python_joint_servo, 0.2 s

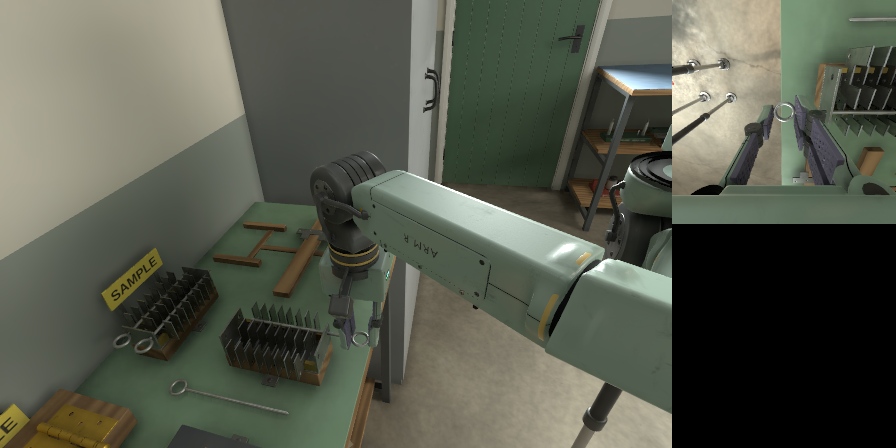R joints -81 109 80 117 69 90 -126, 619 138 924, 0 0 -100, 100 -1 0, 26. Torso joints 618. Base. Camera 517 495 1356, 28 -80 -54, -96 -28 -9
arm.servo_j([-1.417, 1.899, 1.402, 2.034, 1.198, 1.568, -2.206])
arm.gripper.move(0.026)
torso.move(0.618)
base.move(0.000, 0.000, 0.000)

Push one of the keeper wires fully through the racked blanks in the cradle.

arm.servo_j([-1.371, 1.900, 1.422, 1.979, 1.212, 1.565, -2.193])
arm.gripper.move(0.014)
